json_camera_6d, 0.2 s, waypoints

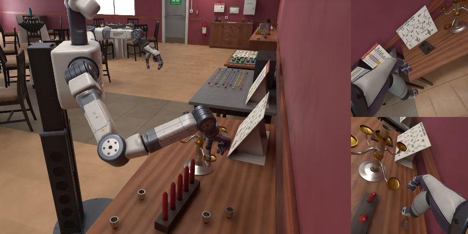R 157 150 1068, -1 92 40, 71 -27 65, 57, tips 15 11 124, 24 82 125, 6 84 125, -10 40 66, -21 39 59. L -140 -320 1714, -1 92 40, -97 -11 21, 55, tips 15 -12 125, 24 -82 125, 6 -82 126, -10 -40 66, -21 -39 59. Base. Camera 769, 2 -92 -40
{"right": {"position": [0.157, 0.150, 1.068], "rotation": [-0.707, -0.291, 0.645, 0.707, -0.275, 0.651], "gripper": 0.057, "thumb": [0.015, 0.011, 0.124], "index": [0.024, 0.082, 0.125], "middle": [0.006, 0.084, 0.125], "ring": [-0.010, 0.040, 0.066], "little": [-0.021, 0.039, 0.059]}, "left": {"position": [-0.140, -0.320, 1.714], "rotation": [-0.236, 0.386, -0.892, -0.972, -0.107, 0.211], "gripper": 0.055, "thumb": [0.015, -0.012, 0.125], "index": [0.024, -0.082, 0.125], "middle": [0.006, -0.082, 0.126], "ring": [-0.010, -0.040, 0.066], "little": [-0.021, -0.039, 0.059]}, "base": [0.000, 0.000, 0.000]}

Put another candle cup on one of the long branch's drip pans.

{"right": {"position": [0.144, 0.195, 1.034], "rotation": [-0.738, -0.279, 0.615, 0.675, -0.289, 0.679], "gripper": 0.057, "thumb": [0.015, 0.011, 0.124], "index": [0.024, 0.083, 0.126], "middle": [0.006, 0.083, 0.125], "ring": [-0.010, 0.040, 0.066], "little": [-0.021, 0.039, 0.060]}, "left": {"position": [-0.140, -0.319, 1.714], "rotation": [-0.236, 0.387, -0.891, -0.972, -0.108, 0.210], "gripper": 0.055, "thumb": [0.015, -0.012, 0.125], "index": [0.024, -0.082, 0.125], "middle": [0.006, -0.082, 0.126], "ring": [-0.010, -0.040, 0.066], "little": [-0.022, -0.039, 0.059]}, "base": [0.000, 0.000, 0.000]}
